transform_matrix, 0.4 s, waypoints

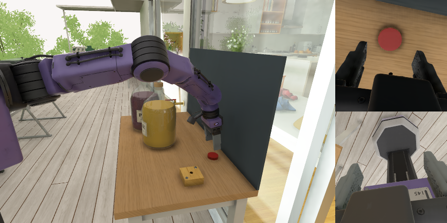R 350 2 435, 0 0 -100, 0 -100 0, 94. L 348 748 77, 11 12 -99, 75 -66 0, 70. Base. Camera 619 62 474, -56 75 -34, 80 60 0
right matrix: 1.000 0.000 0.000 0.350 0.000 -1.000 0.002 0.002 0.000 -0.002 -1.000 0.435; gripper: 0.094
left matrix: 0.650 0.752 0.109 0.348 0.742 -0.659 0.125 0.748 0.166 0.000 -0.986 0.077; gripper: 0.070
base: 0.000 0.000 0.000

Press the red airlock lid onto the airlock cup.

right matrix: 1.000 0.000 0.000 0.350 0.000 -1.000 0.001 0.002 0.000 -0.001 -1.000 0.435
left matrix: 0.650 0.751 0.114 0.350 0.740 -0.660 0.128 0.748 0.171 0.001 -0.985 0.066
